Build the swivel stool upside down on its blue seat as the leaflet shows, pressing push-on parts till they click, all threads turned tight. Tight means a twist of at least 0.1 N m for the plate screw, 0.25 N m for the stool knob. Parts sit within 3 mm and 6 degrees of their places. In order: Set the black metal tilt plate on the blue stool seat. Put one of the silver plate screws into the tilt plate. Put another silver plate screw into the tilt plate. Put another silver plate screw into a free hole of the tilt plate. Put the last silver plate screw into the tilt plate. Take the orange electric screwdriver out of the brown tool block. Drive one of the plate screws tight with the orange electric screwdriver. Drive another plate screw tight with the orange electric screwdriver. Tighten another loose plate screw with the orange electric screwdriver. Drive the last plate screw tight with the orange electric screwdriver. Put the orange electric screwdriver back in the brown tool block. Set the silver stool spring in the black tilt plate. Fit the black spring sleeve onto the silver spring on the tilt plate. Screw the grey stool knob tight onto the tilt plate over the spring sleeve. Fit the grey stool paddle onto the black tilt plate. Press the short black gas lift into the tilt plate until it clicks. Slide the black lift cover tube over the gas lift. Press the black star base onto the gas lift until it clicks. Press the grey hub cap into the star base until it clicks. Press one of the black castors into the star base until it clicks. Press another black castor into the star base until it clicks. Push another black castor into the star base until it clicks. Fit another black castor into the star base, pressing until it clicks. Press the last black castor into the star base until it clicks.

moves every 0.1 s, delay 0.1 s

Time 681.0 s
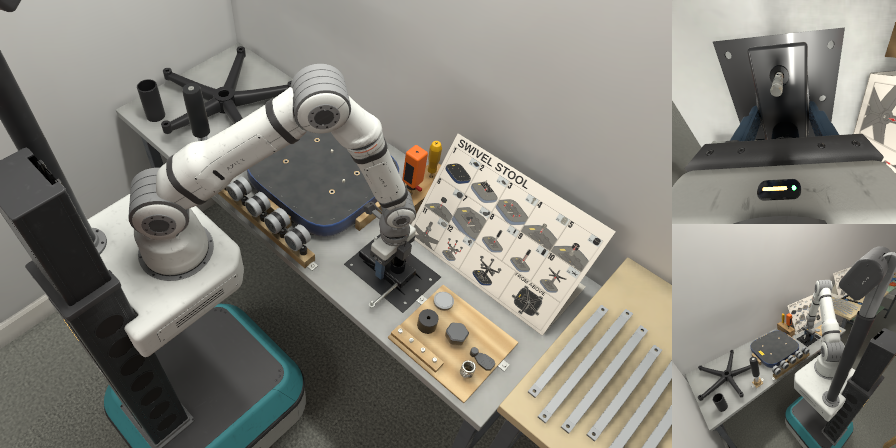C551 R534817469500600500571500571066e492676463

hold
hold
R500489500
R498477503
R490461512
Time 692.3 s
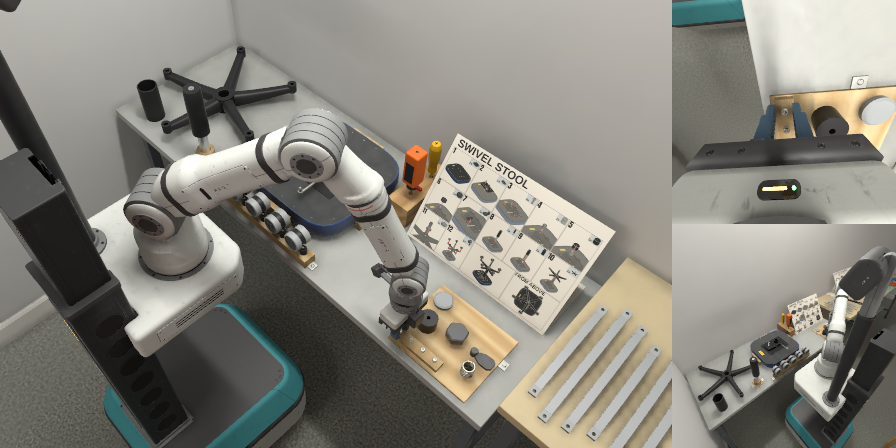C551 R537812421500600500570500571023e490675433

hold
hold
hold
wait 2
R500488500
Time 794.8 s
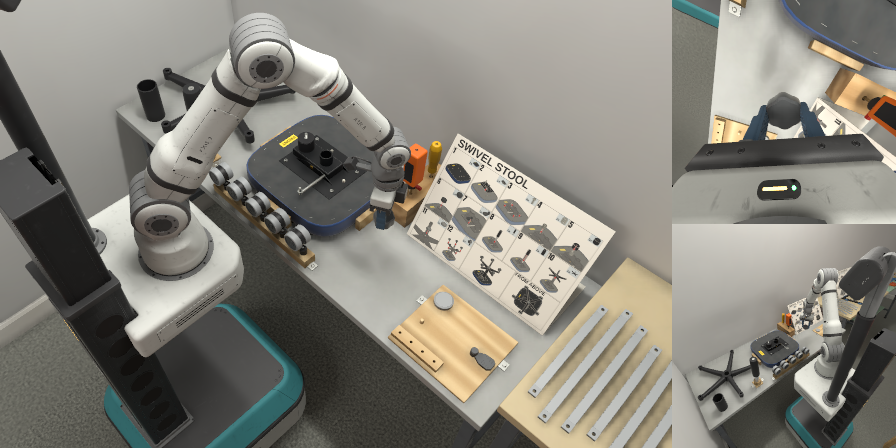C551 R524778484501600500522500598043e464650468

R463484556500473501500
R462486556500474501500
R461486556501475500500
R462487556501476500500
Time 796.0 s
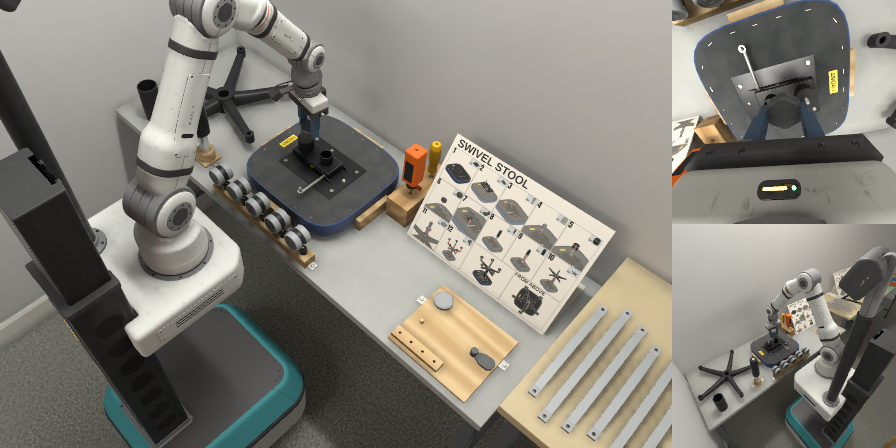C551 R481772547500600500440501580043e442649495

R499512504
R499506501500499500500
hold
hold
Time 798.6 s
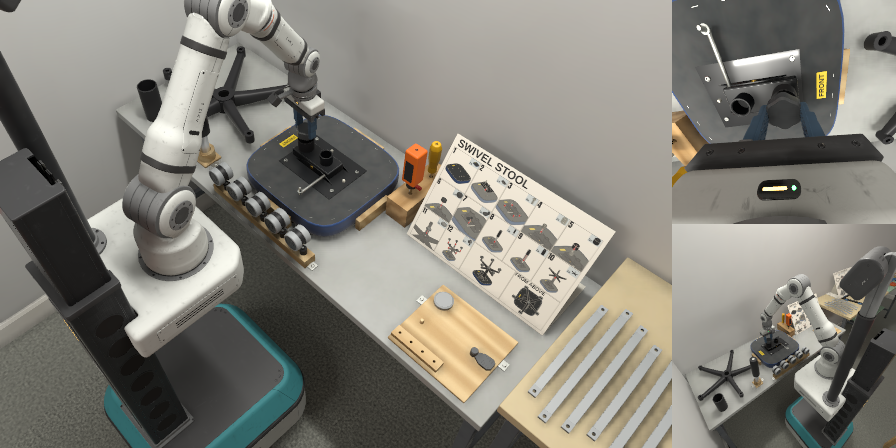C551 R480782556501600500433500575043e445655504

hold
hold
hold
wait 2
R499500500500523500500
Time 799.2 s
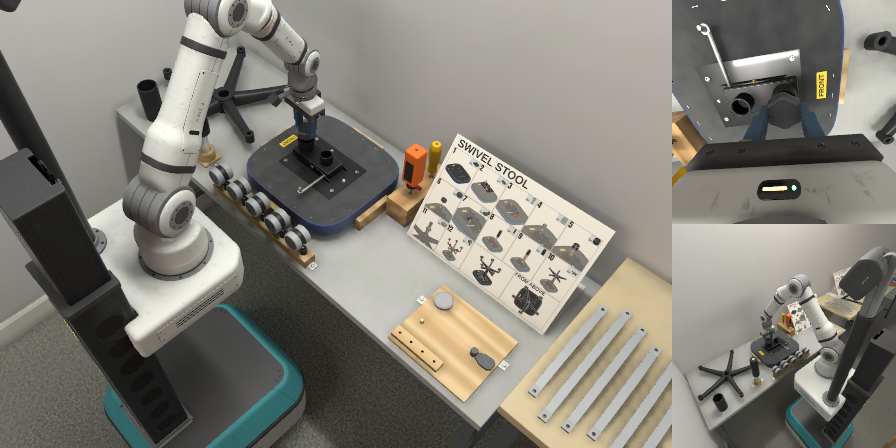C551 R480782556500600500433500575043e445655504

R499500500500546500500
R499500500500560500500
R499500500500563500500
R499500500500565500500
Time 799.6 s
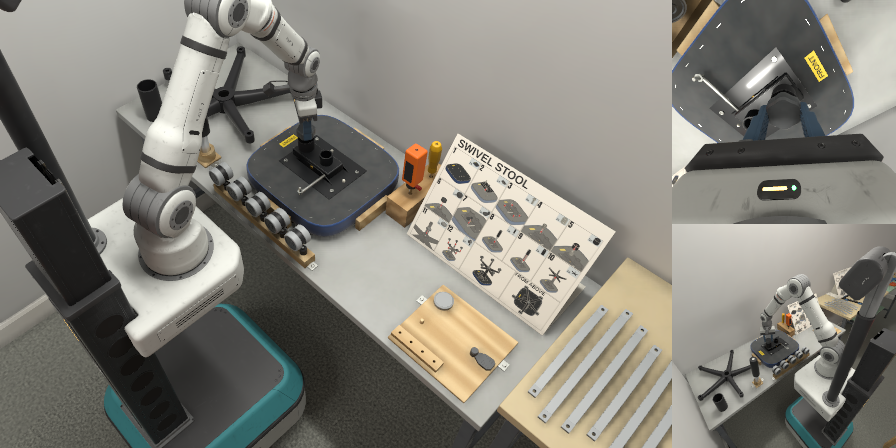C551 R480782556500600500489500599043e445655504

R500500500500565500500
R499500500500565500500
R499500499500564499500
R499500499500564499500
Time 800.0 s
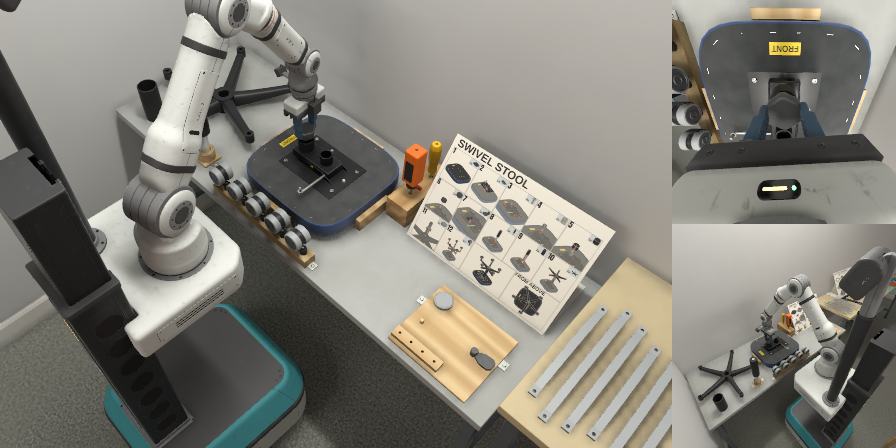C551 R480782556500600500571500570043e445655504

R499500499500564499500
R499500499500565499500
R499500499499565499500
R499500499499564500500
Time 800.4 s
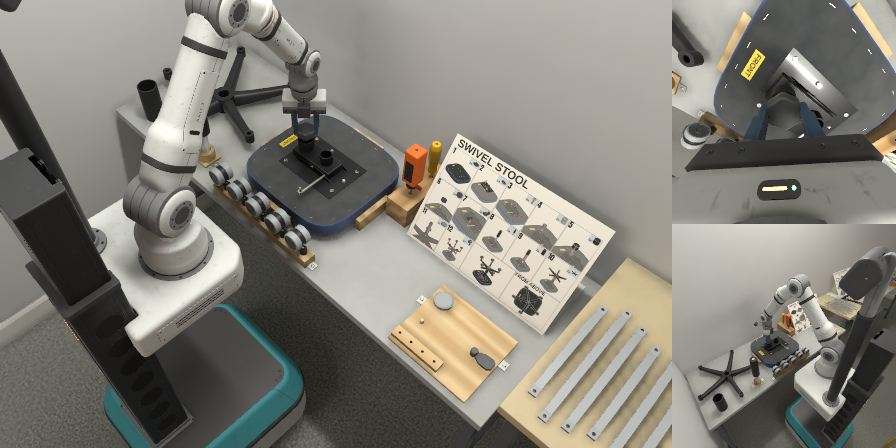C551 R480782556500600501599500488043e445655504

R499500499499564500500
R498500499499564500500
R498500499499565500500
R498500499499565500500
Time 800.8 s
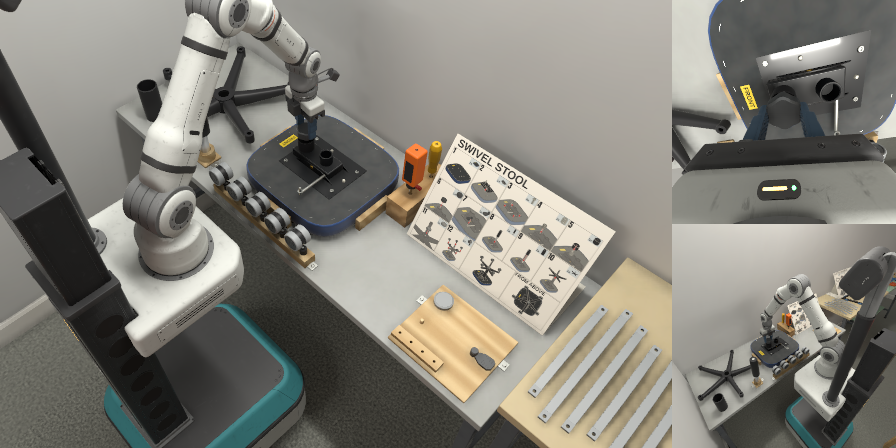C551 R480782556500600501553501415043e445655504

R498500499499564500500
R498500499499564500500
R498500500499564500500
R498500500499565500500
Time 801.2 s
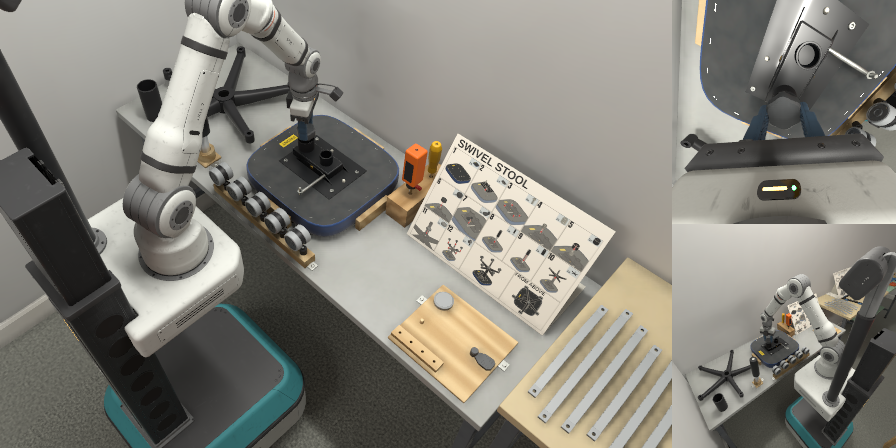C551 R480782556500600501466501406043e445655504

R498500500499565500500
R498500500499564500500
R498500500499564500500
R498500500500564500500
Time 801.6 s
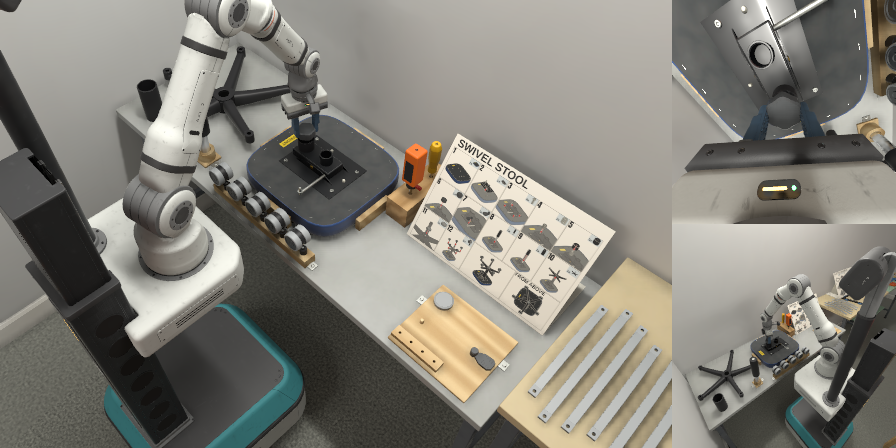C551 R480782556501600500405501468043e445655504

R499500500500560500500
R499500500500540501500
hold
R499500500500503500500
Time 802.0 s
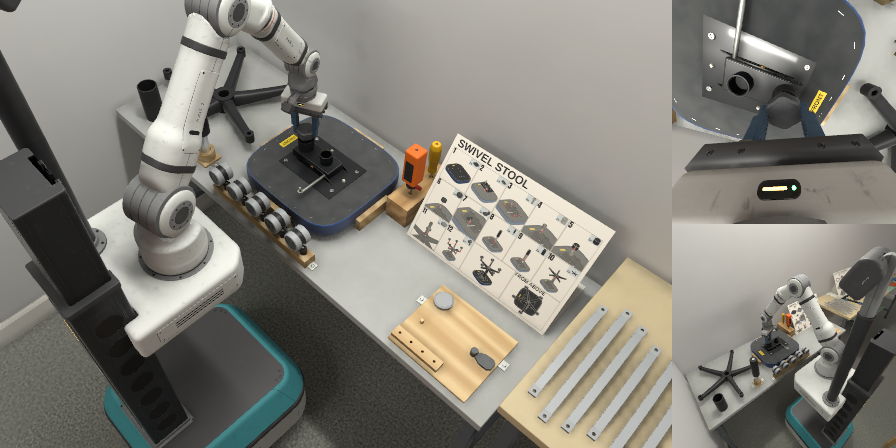C551 R480782556500600500406500535043e445655504

hold
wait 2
R499500500500500501514
hold
hold
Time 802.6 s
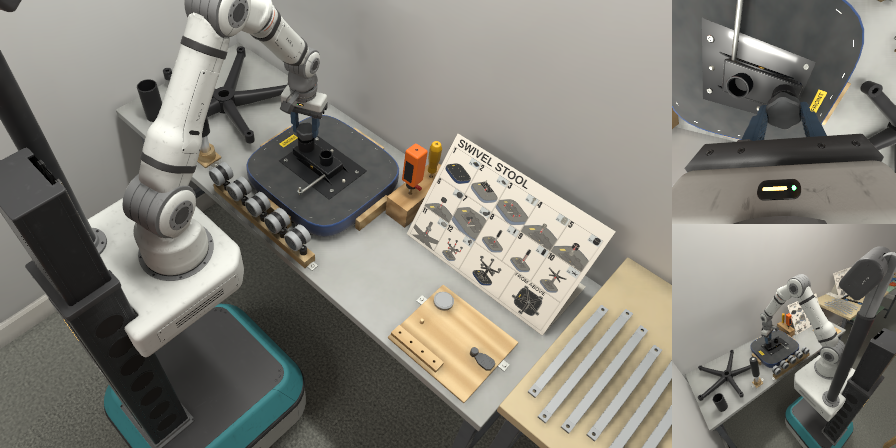C551 R479782556500600500407500536054e445655504

hold
R500500500500486500500
R500500500500463500500
R500500500500444500500
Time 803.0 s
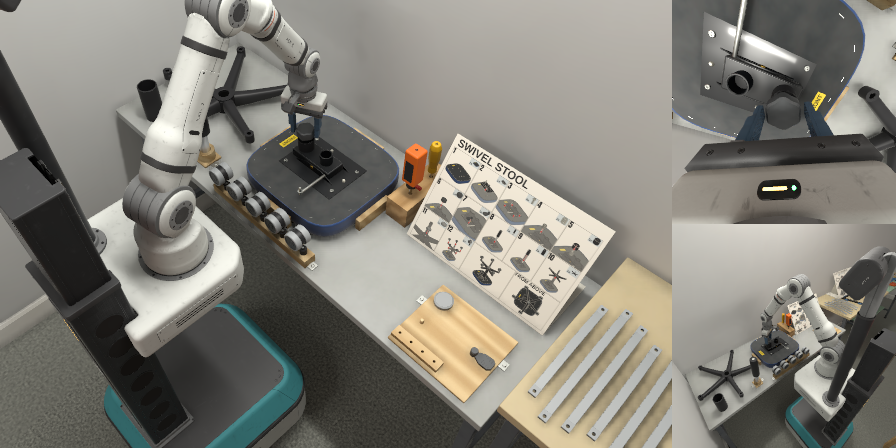C551 R479783556500600500403500524057e445655504

R500500500500437500500
R500500500500435500500
R500500500500435500500
R500499500500436500500
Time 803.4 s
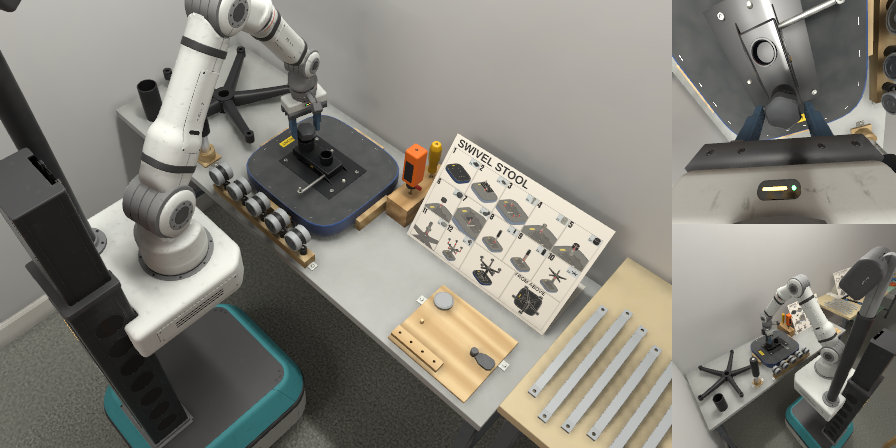C551 R479783556500600500427500432057e445656504

R500499500500436501500
R500500500500436501500
R500500500500436500500
R500500500500436500500
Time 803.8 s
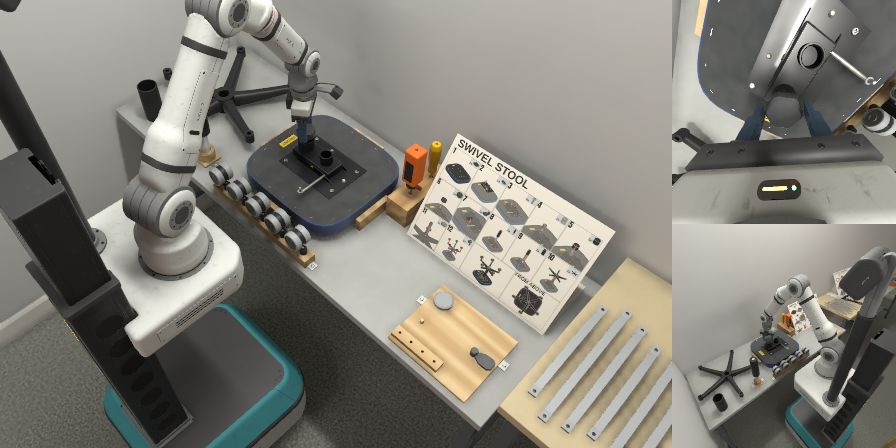C551 R479783556500600500507500400057e445656504

R500499500500435500500
R500500500500435500500
R500500500500436500500
R499500499500436500500
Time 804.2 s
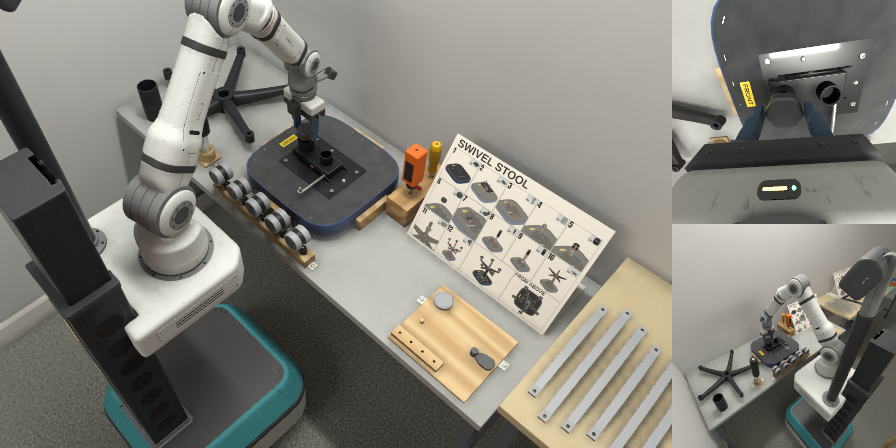C551 R479783556500600500583500444057e445655504

R500500500500436500500
R500500500500436500500
R500499500499436500500
R500499500499435500500
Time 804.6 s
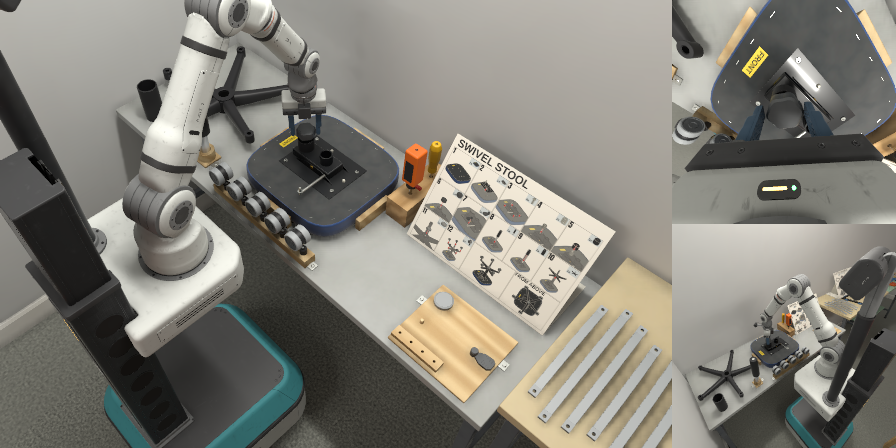C551 R479783556500600500598500518057e445655504

R500500500500435500500
R500500500500436501500
R500500499500436501500
R500500500500440500500
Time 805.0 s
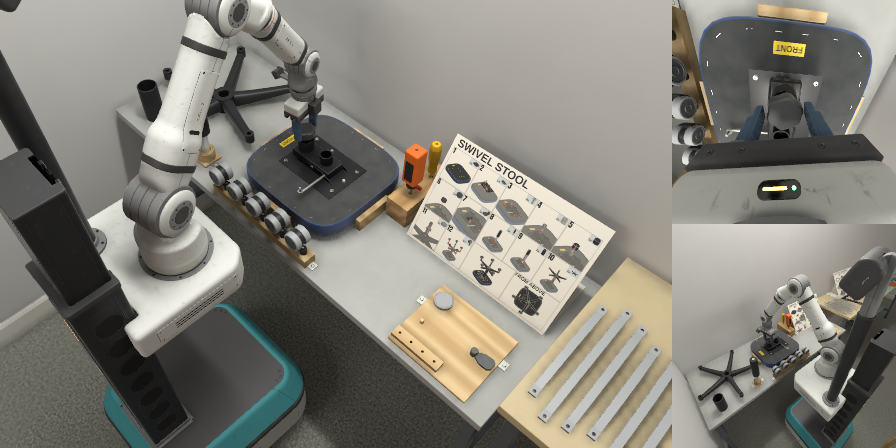C551 R479782556500600500547500588057e445656504

R500500500500448500500
R500499500500464500460
R500499500500482500460
R500500500500495500460
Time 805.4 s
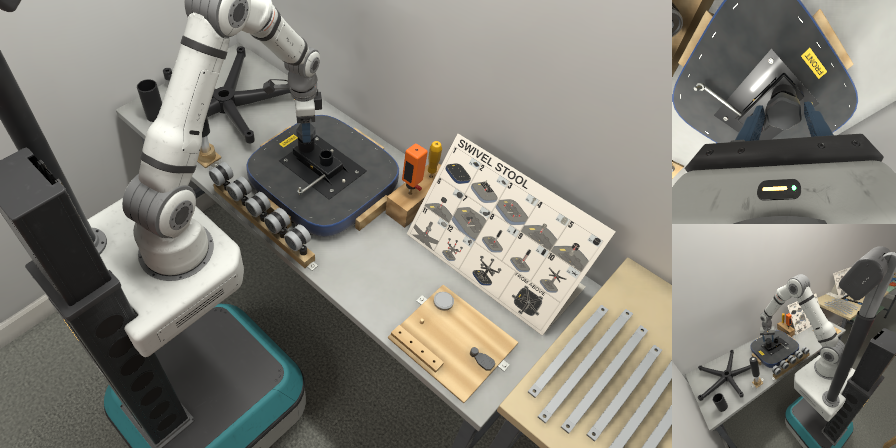C551 R479782556500600500484500599050e445655504

R500500500500500500460
R500500500500501500460
R500500500500500500490
R500500500500509500490
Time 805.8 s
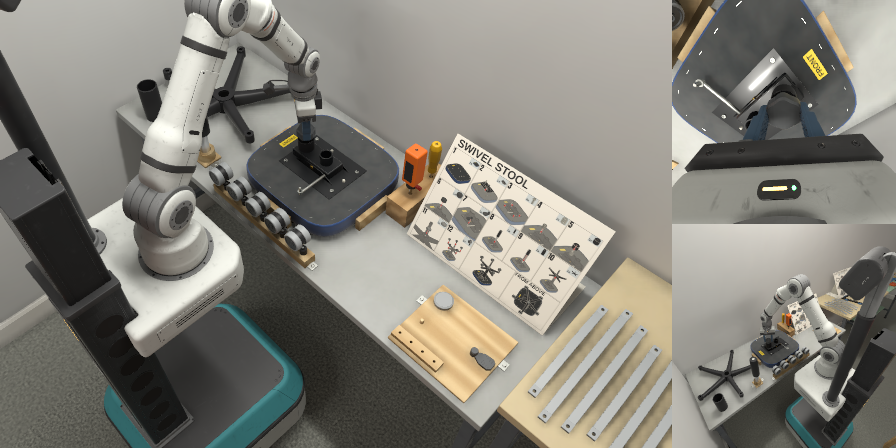C551 R479782556500600500484500599043e445655504

R500500500500525500490
R500500500500542500500
R500500500500554500500
R500500500500561499500
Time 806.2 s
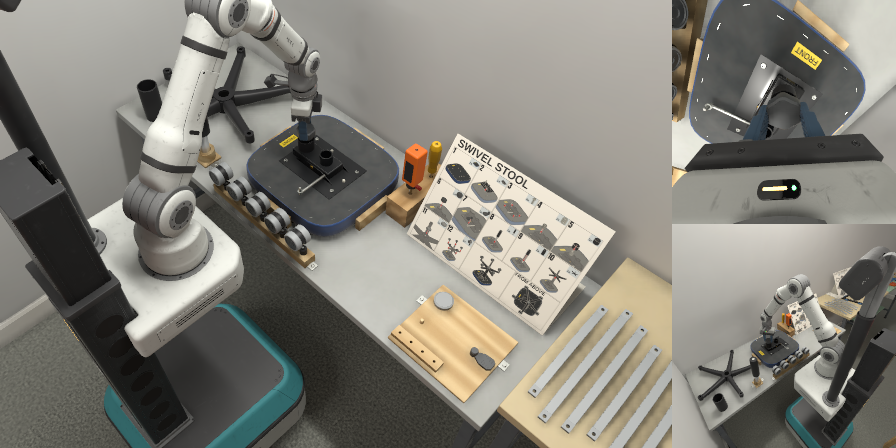C551 R479782556500600500524500597043e445656504

R500500499500564499500
R500500499500565499500
R500500499500565499500
R499500499500564499500
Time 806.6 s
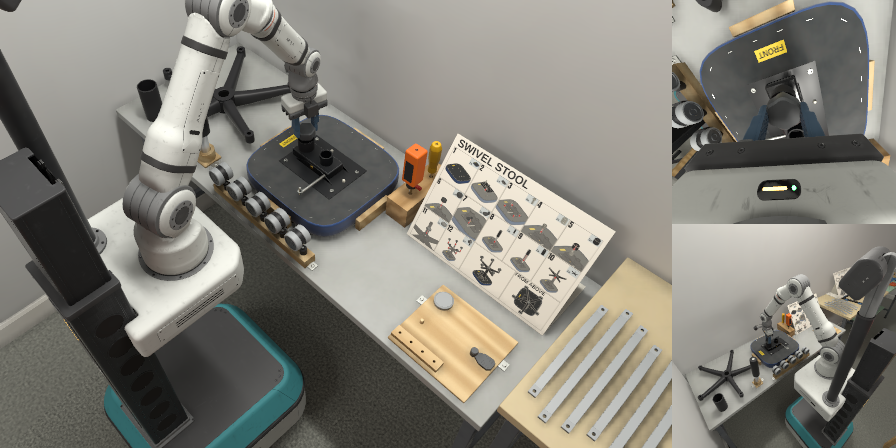C551 R480782556500600500595500532043e445656504

R499500499499564499500
R499500498499564499500
R499500498499564499500
R498500499499564499500
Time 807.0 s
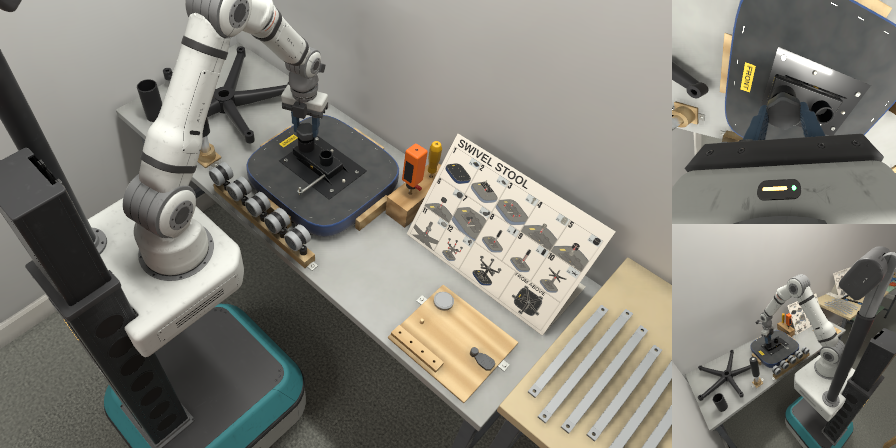C551 R480783556500600501584501446043e445656504

R498500499499565499500
R498500499499565500500
R498500499499564500500
R498500499499564500500
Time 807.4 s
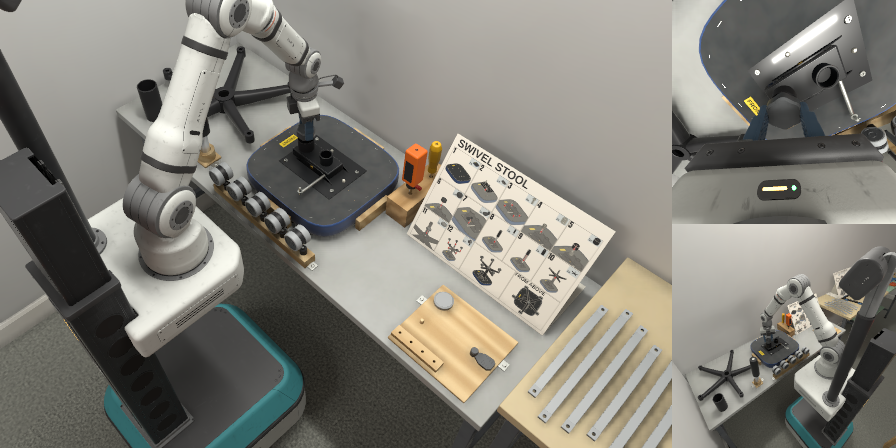C551 R480783556500600501521501402043e445656504

R498500499499564500500
R498500500499564500500
R498500500499564500500
R498500500499564500500
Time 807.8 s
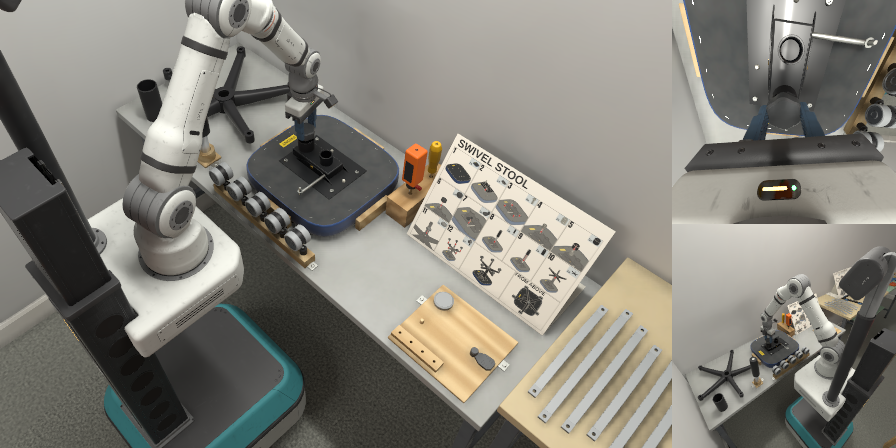C551 R480783556500600501437501422043e445655504

R498500500499564500500
R498500501499565500500
R498500501499565500500
R499500501500551500500
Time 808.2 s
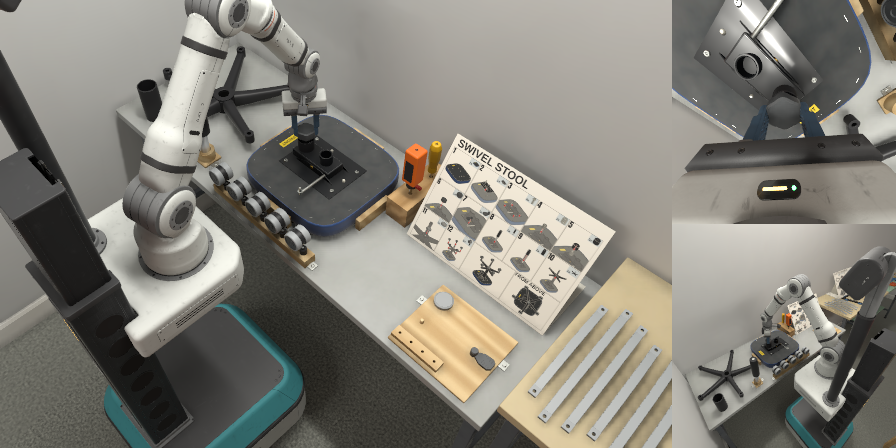C551 R480783556501600500400501501043e445655504

R499500501500527500500
hold
hold
hold
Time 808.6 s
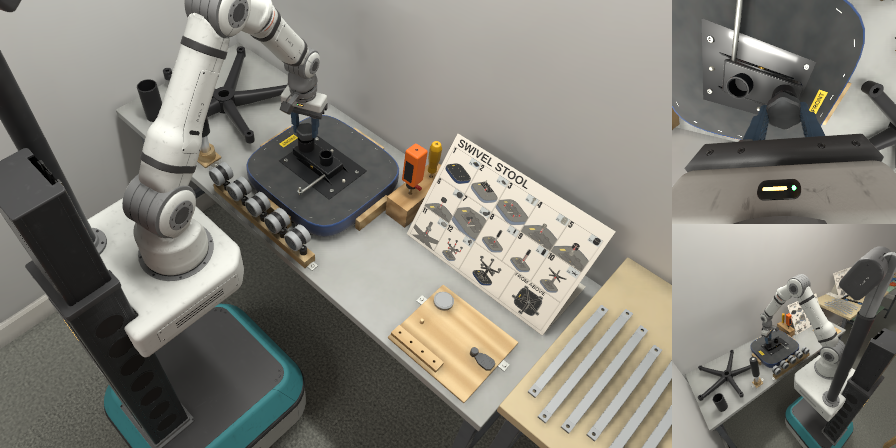C551 R480783556501600500407500536043e445655504

R499500501500499501514
hold
hold
R500500500
R500500500500486500500
